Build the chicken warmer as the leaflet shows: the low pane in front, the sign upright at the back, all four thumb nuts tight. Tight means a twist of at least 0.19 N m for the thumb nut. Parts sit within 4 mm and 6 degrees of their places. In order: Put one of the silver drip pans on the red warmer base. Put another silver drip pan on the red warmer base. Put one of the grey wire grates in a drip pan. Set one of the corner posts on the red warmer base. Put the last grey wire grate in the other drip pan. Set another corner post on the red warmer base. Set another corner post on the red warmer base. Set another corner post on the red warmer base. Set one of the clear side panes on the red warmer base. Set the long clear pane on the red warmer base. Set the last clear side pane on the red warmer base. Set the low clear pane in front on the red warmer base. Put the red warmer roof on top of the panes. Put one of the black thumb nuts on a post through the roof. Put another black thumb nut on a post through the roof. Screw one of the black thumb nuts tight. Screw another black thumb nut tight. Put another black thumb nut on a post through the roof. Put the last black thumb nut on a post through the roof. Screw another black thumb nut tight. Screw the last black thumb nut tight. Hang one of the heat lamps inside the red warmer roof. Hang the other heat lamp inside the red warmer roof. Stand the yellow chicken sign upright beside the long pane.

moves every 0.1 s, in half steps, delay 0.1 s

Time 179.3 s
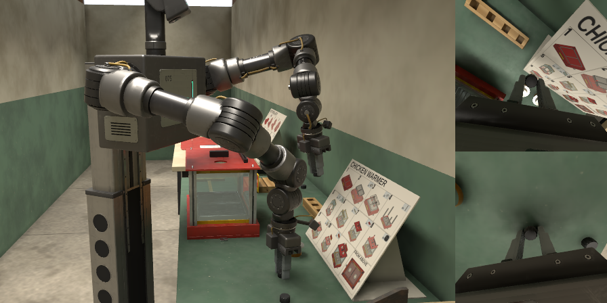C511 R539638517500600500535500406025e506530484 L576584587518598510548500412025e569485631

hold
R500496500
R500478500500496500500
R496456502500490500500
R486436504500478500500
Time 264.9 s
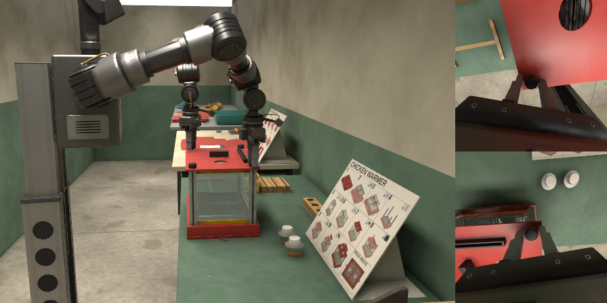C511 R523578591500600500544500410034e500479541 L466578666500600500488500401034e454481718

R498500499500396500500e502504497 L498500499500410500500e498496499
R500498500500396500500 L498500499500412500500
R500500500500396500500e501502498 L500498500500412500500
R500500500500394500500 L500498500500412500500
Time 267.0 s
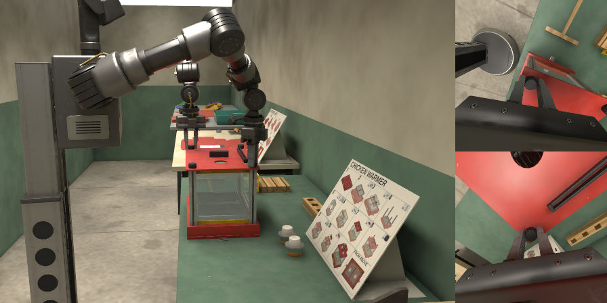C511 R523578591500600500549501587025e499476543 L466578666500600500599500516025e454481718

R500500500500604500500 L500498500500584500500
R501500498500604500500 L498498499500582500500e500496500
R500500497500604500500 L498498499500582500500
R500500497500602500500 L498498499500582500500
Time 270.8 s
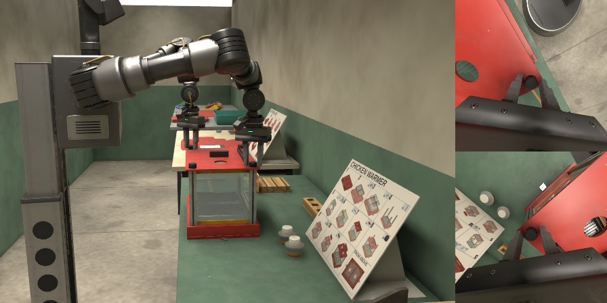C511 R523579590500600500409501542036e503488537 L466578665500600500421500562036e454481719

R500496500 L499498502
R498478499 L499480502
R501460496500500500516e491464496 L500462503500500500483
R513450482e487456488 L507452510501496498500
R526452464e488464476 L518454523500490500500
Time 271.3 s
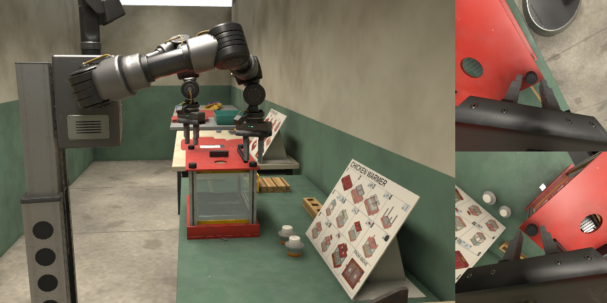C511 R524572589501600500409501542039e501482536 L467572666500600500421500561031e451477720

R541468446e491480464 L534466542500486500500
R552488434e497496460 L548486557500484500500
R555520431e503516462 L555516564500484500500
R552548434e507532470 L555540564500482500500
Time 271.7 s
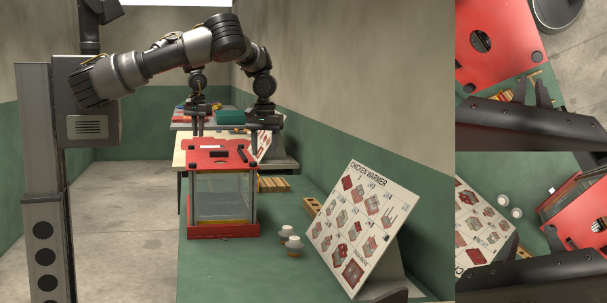C511 R534569576500600500409500542052e500481528 L476569677500600499414500552019e446476726

R549570439500500500500e511544478 L548560560502482501500
R547580442 L543570556500482500500
R540584448 L541574549501482498500
R536588450 L536572546501482498500
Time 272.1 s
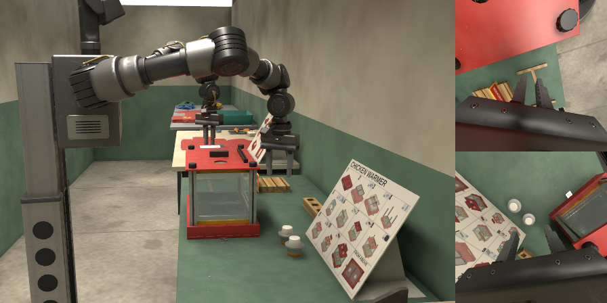C511 R544585564500600500409500542052e503492524 L485583689499600499408500540019e447487729

R536590454 L527556534501486498500
R534592456e508576499 L516538522501492498500
R530594462 L509520509501496498500e504508498
R524590470
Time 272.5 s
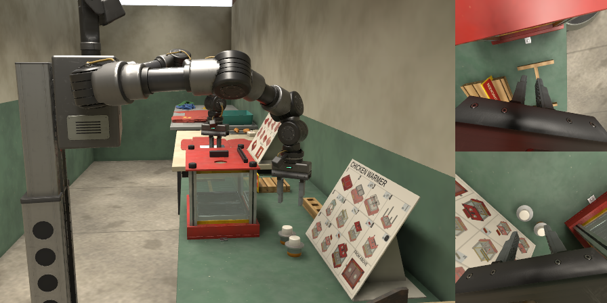C511 R551605554499600500409500542052e505508525 L489592695500600500406500533019e449493730

R515568483
R505548494
R502524501e500528503
Re501520498
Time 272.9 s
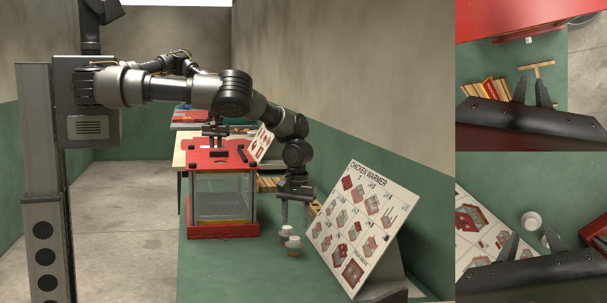C511 R553616552500600500409500542052e505517527 L490592695500600500406500533019e449493729

R498502499
hold
hold
hold
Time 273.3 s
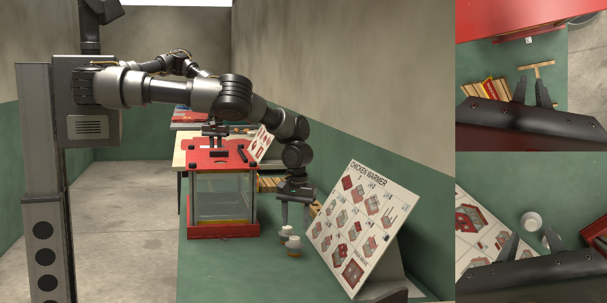C511 R553617552500600500409500542052e505518526 L490592694500600500406500533019e449493729

R500518500
R500536500
R497548500
R500548500
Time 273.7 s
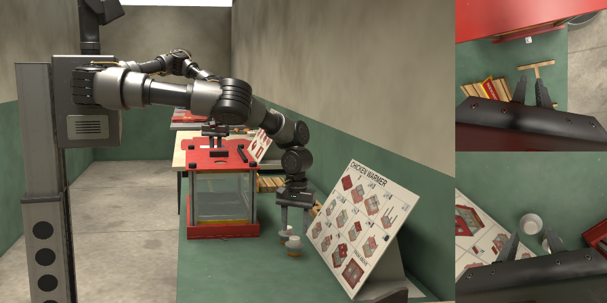C511 R553623552500600500409500542052e504522528 L490592695500600500406500533019e449493729

R500544500
R500532500
R500518500
hold
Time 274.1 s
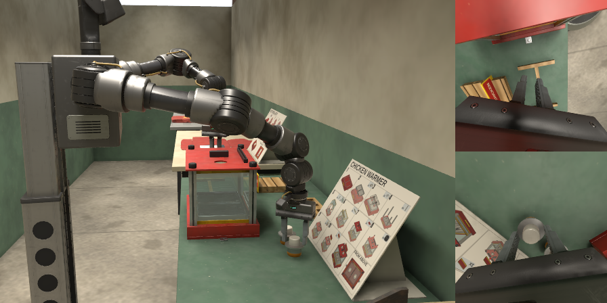C511 R553630552500600500409500542052e504528531 L490592695500600500406500533019e449493729

hold
R500498500500500500460
R500498500500500500460
R500498500500500500460
R500500500500500500460
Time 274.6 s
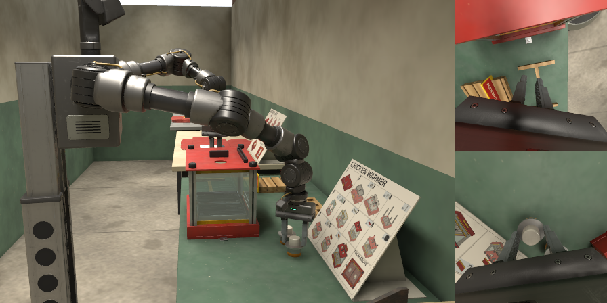C511 R553630552500600500409500542035e504528531 L490592695500600500406500533019e449493729

R500500500500500500490
R500500500500500500490
R500496500500500500490
R497474500
R495448504
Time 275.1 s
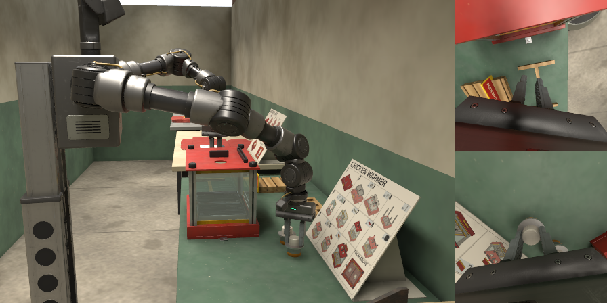C511 R553630552500600500409500542033e504527530 L490592695500600500406500533019e449493729

R486420509
R472402514e502420460
R463394520
R458394524
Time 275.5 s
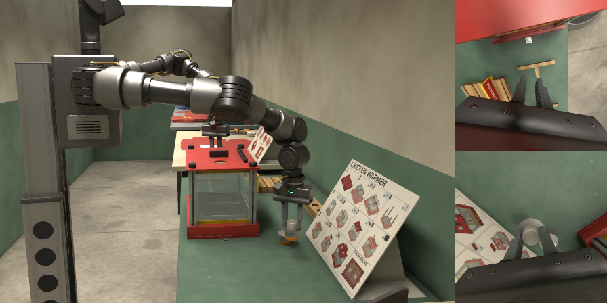C511 R549612554501600500409501542033e504511521 L490592694500600500406500533019e449493729

R457398526
R455398524
R454400526e488428486
R453400530e485416497
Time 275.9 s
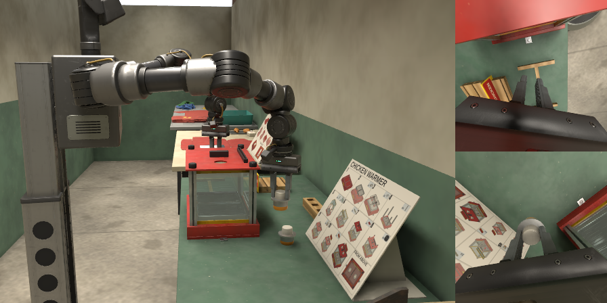C511 R540590560501600500409501542033e502497516 L490592695500600500406500533019e449493729

R449402532e483418503
R447404539e480416510
R443412545e479420519
R440420553e476420530
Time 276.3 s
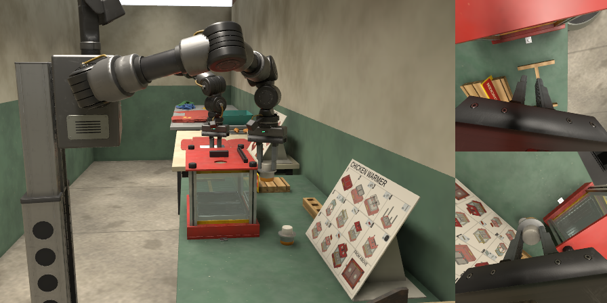C511 R529570567501600500409501542033e498479518 L490592695500600500406500533019e449493729

R434436564e480436538
R430450576e487454545
R430474583e497476555
R431494588e502490566
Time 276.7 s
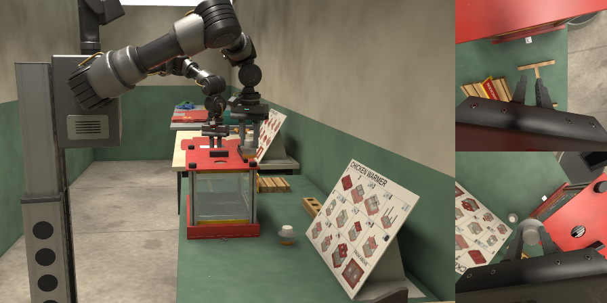C511 R515557581501600500409501542033e495469527 L490591695500600500406500533019e449493729

R433514590e506504574
R438526586e507514576
R449530574e507518569
R461528558e505518558
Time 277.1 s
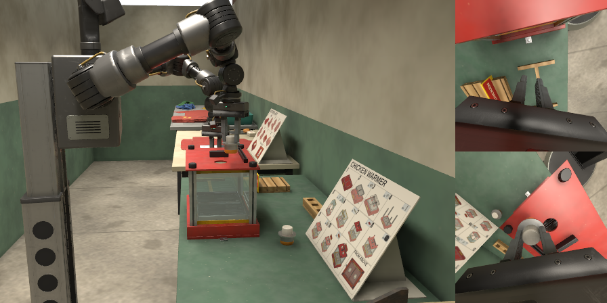C511 R502561600500600499409500542033e496471544 L490592695500600500406500533019e449493729

R472524542
R482520529
R489512515
R496504505
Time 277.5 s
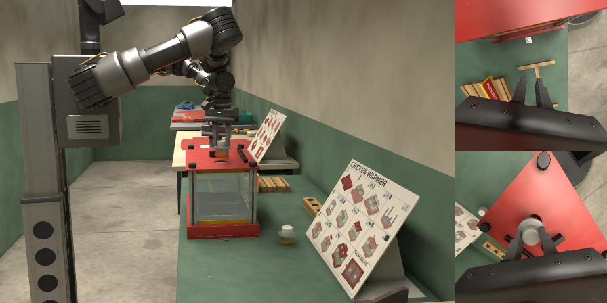C511 R496566608500600500409500542033e497474551 L490592695500600500406500533019e449493729

R500500500
hold
hold
hold
R498508499
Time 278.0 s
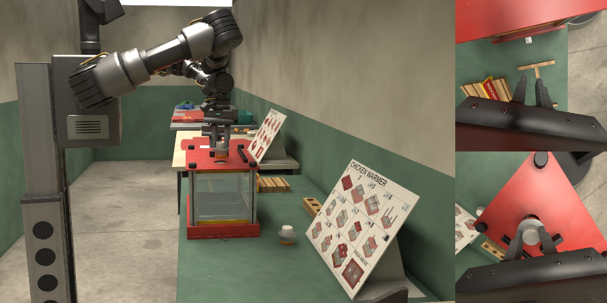C511 R496566608500600500409500542033e497475551 L490592695500600500406500533019e449493729

R497516498
R497518498
R498516499
R500512500
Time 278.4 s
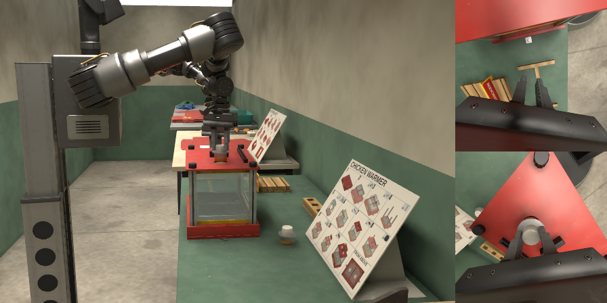C511 R496570608500600500409500542033e498477551 L490592695500600500406500533019e449493730

R500510500
R498506499
hold
hold
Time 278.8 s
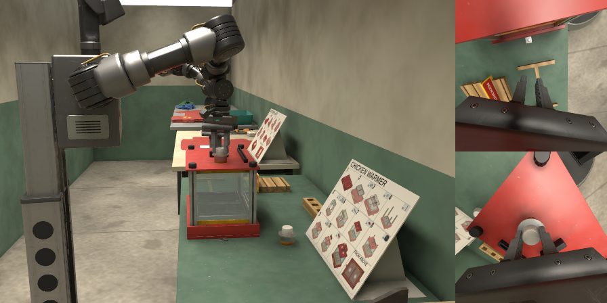C511 R496571608500600500409500542033e498478551 L490592695500600500406500533019e449493730

R500512500
R500524500
R500528500
R500522500
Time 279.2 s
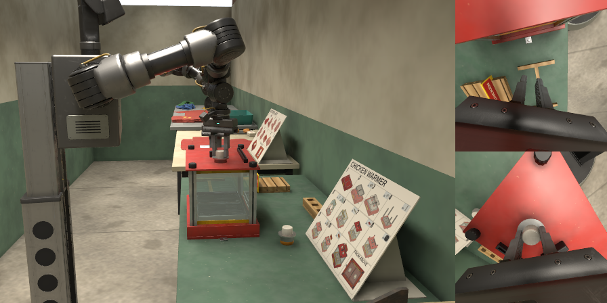C511 R496575608500600500409500542033e499481552 L490592695500600500406500533019e449493730

R498514499
R500506500500500500517
hold
hold
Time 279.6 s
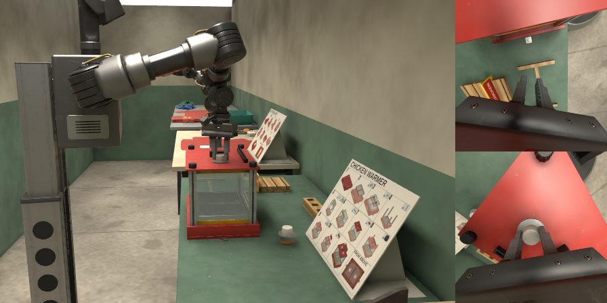C511 R496577608500600500409500542041e500483552 L490591695500600500406500533019e449493730

hold
R500496500
R498476499
R500456497e489464492
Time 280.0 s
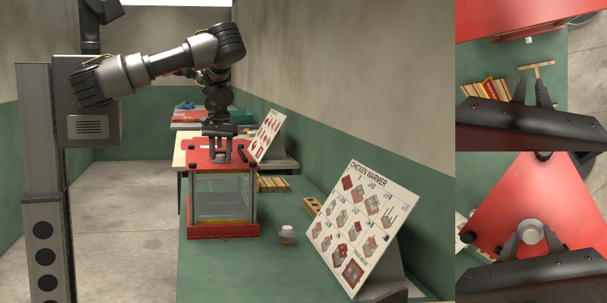C511 R496576608500600500409500542050e500481552 L490592695500600500406500533019e449493730

R501444486e486456478
R503444468500500500503e488456459
R508452441500498500500
R513468418
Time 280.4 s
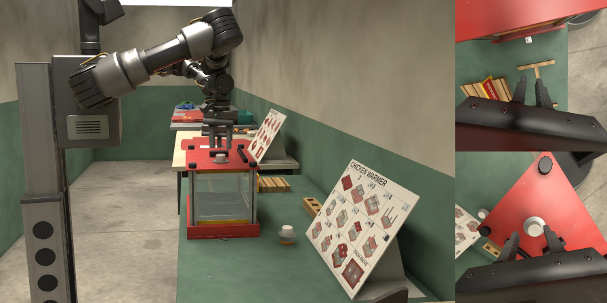C511 R497564601500600500409500541051e497473544 L489592695500600500406500533019e449493730

R513498403500498500500
R515524397500496500500
R514546399
R514556406500498500500e501536417
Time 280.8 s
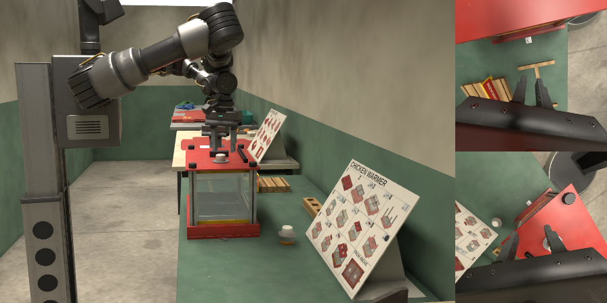C511 R500568580500600500408500539053e497476523 L490591694500600500406500533019e449493730

R512566412500498500500e500542426
R510572421500496500500e501550434
R511580427e501558444
R510586431500498500500
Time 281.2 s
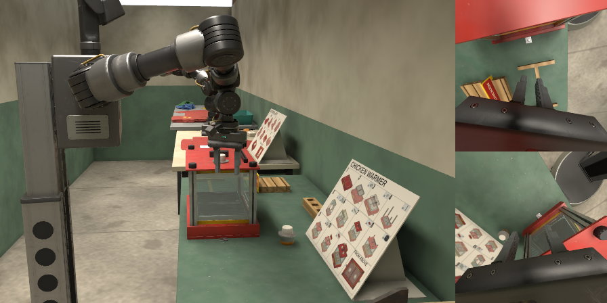C511 R502583563500600500407500537053e498486509 L490591695500600500406500533019e449493730

R510592435500498500500
R508592441498496499500
R508590444
R509584447500498500500e489572457
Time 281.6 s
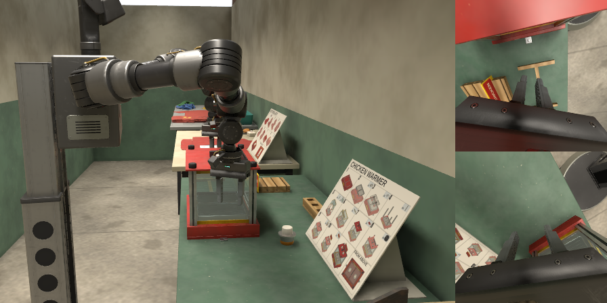C511 R504603550500600500406500535053e497501499 L490592694500600500406500533019e449493730

R506566457e487560461
R504546471
R502522487
hold
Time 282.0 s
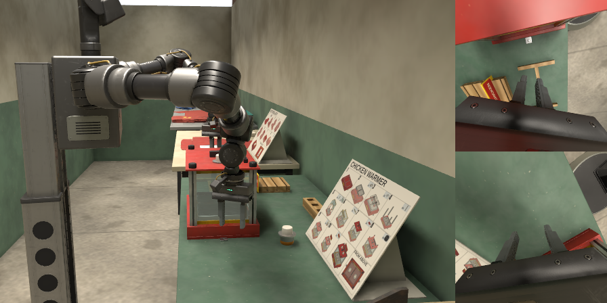C511 R505614543499600500406499535053e495510494 L490591694500600500406500533019e449493730

R500498500
hold
hold
hold
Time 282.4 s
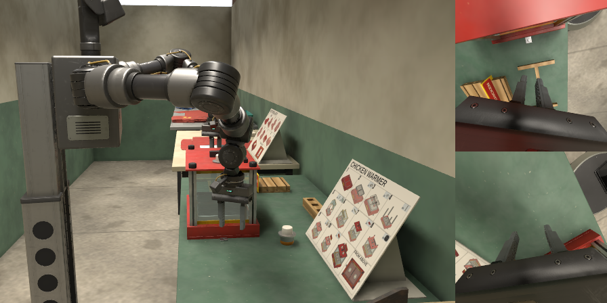C511 R505614543500600500406500535053e495510494 L490592695500600500406500533019e449493730

B504500501
B515500505
B529500510
B542501514
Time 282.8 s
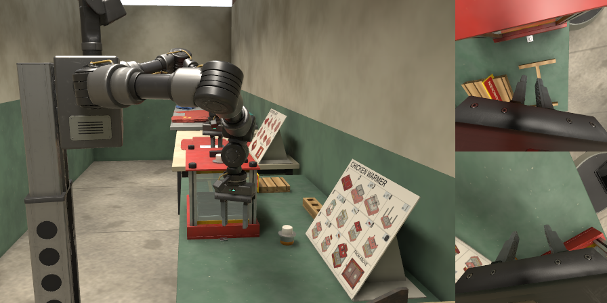C511 R511613546501600500406500533053e503510497 L493591697501600500405501531019e453493732

B552501517
B557501517
B556501516
B550501516
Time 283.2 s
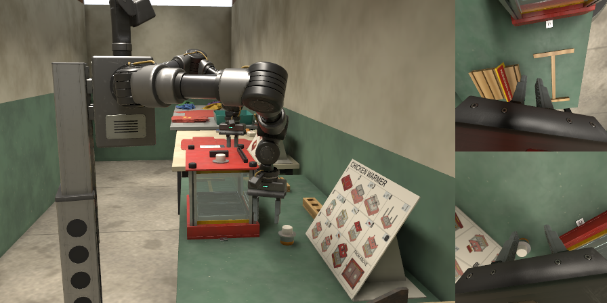C511 R538614559500600500404500528053e531510509 L512592709500600500404500526019e469493741

B540500513
B526500508
B512500504
hold
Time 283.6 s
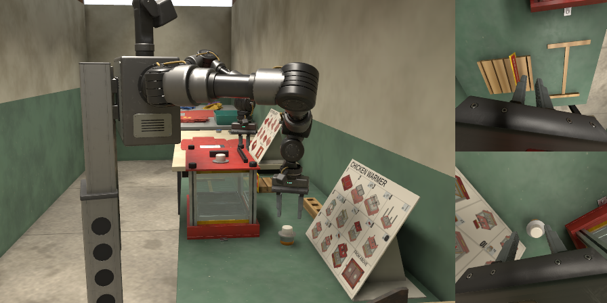C511 R552614567499600500403499526053e545510516 L522592716499600500403500524019e477493747

hold
hold
hold
hold
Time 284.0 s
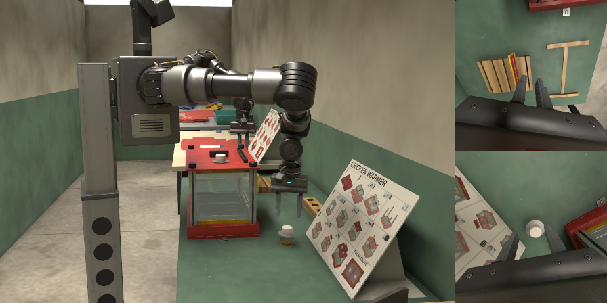C511 R550614566500600500403500526053e545510516 L521591715500600500403500524019e477493747

hold
hold
R497498519500494500500 L512506505500494500500
R500500537500490500500 L532518512500486500500
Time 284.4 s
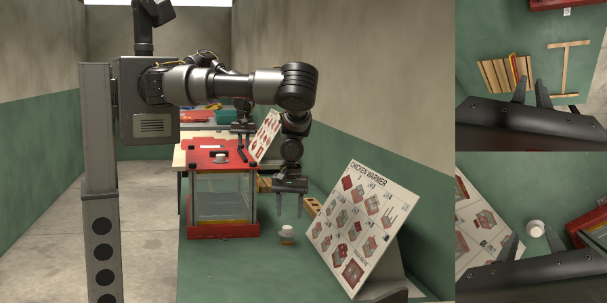C511 R550614567500600500403500524053e545510517 L521592716500600500402500522019e477494746

R503510540500488500500 L549532519499476502500
R503518527500490500500 L557544523500470503500
R499516513500494500500 L554552521502470501500
L543554514502472501500
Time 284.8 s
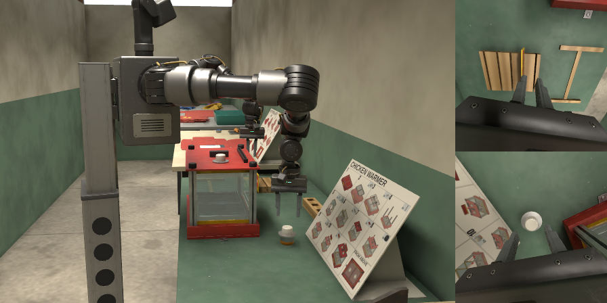C511 R551616574500600500402500517053e547512523 L533601720498600500400498502019e484501741

R498502499 L527544508500478500500
L512532505501484498500
L503518503501492498500
L500508500
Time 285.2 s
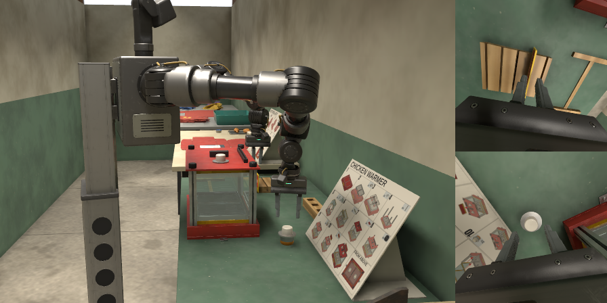C511 R551617574500600500401500517053e547513523 L536608722498600500401498490019e488507738

hold
hold
hold
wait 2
R500516500 L498508514
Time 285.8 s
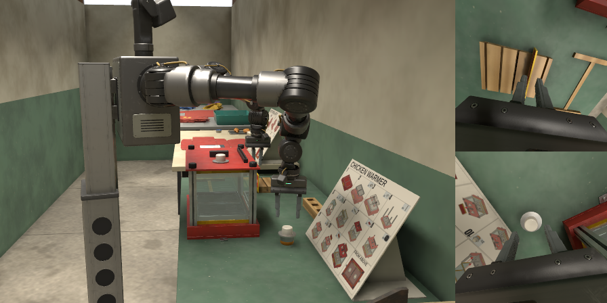C511 R551617574500600500402500517053e547513523 L536609721498600500401498490019e488507738

R500536500 L496518531500500497500
R499548502 L496530544
R499548502 L495538549500500497500
R500540500 L495546536
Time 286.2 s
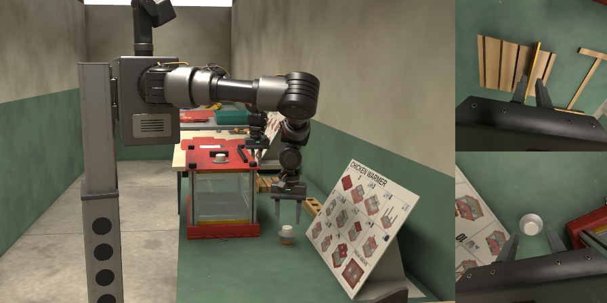C511 R550624574500600500401500517053e548519525 L536613728499600500400499490019e485511741

R500530500500500500460e501518508 L497546521
R500518500500500500460e502506510 L500538506501502498500
R500508500501500498460 L500528500501502498482
R500500500501500498464 L500518500
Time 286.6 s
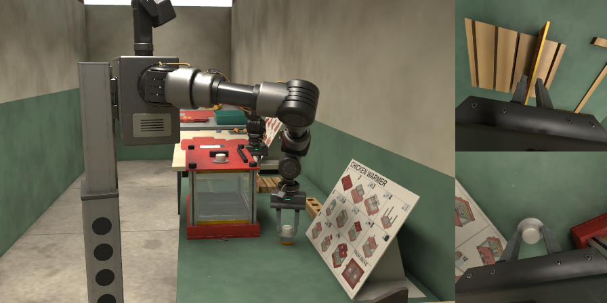C511 R551630574500600500401500517033e548522526 L535622732500600500400500491019e486517741

R498500499500500500500
L500502500
R500496500
R502478501
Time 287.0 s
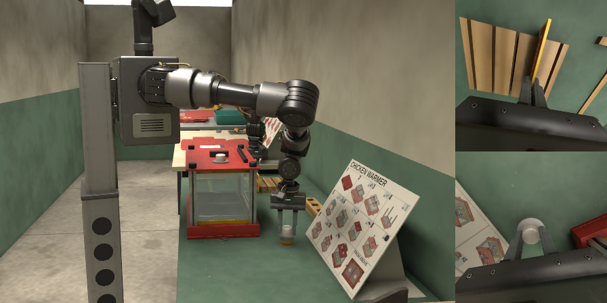C511 R550630574500600500402500517033e548522526 L535624732500600500400500491003e486518740

R506452505 L498498499
R512424516 L498480499
R519406527 L500458500
R517398536e505428518 L498440499
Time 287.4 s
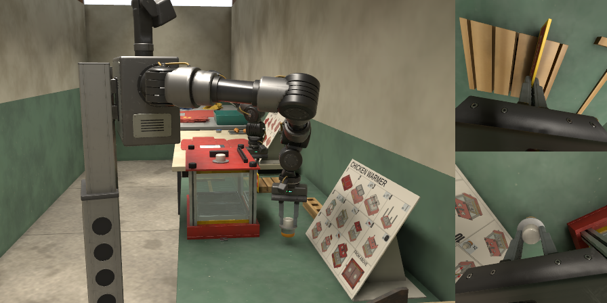C511 R553618576500600500402500517033e548512526 L535621732500600500400500491003e485515741

R510398540e503428530 L497432492
R503400548e502432534 L495428472
R496408553e501438535 L492432448
R491410559e499436547 L490438427
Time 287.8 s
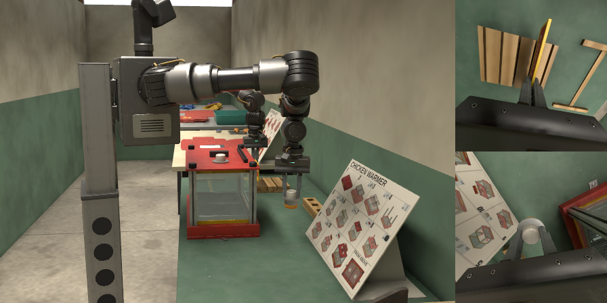C511 R554597585500600500402500517033e549497533 L534607728501600500400501491003e483505743

R481414564 L486448413
R473418567 L485458407
R466420569 L485466402
R459426568e483430562 L485474405e529480464
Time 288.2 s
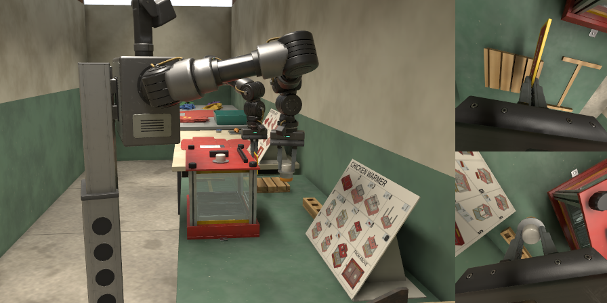C511 R550579599500600500402500517033e548485544 L532596710501600500400501491003e486499739

R452430570e476426567 L487478409e530482463
R445436569500496500500e477440565 L490484427e523488467
R438440568500494500500e477454562 L491490452
R433446567500492500500e477460562 L496494478
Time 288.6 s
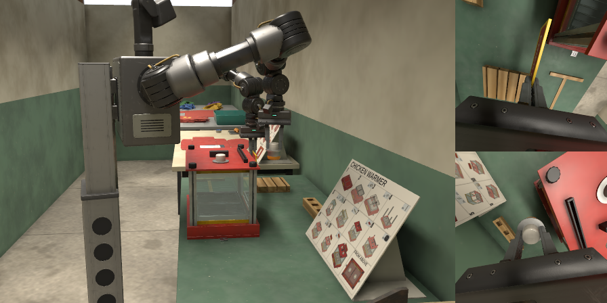C511 R539564613500600500401500516033e543472558 L529592692500600500400500491003e491496732

R427452569500488500500e474464565
R422462567502488501500e472470568 L500500500
R416470565502488501500e468474570
R415480564500488500500e468480576
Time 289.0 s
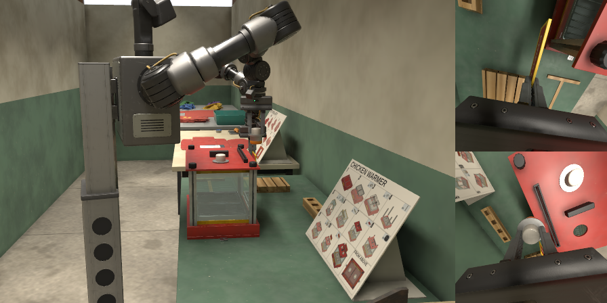C511 R523555628500600500400500508033e536465573 L529592691500600500400500491003e492496731

R412492561500486500500e467490580
R412512558502486501500e470506583
R416530554502488501500e470516583
R428544546499490502500
